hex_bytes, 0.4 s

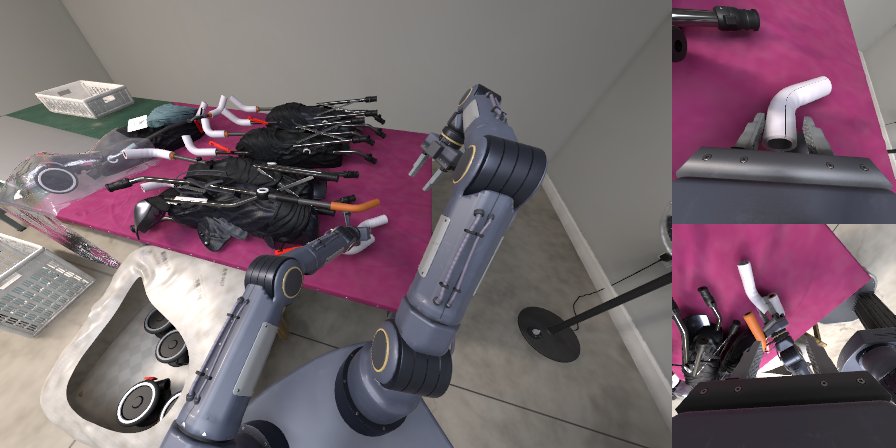R 253 410 551, -39 91 -9, 40 8 -92, 60. L 106 706 602, 38 62 69, 92 -32 -23, 53. Camera 1506, 0 74 67, 100 0 0

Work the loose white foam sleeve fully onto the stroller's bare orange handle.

80080080080080080073B805803801800800800D1C
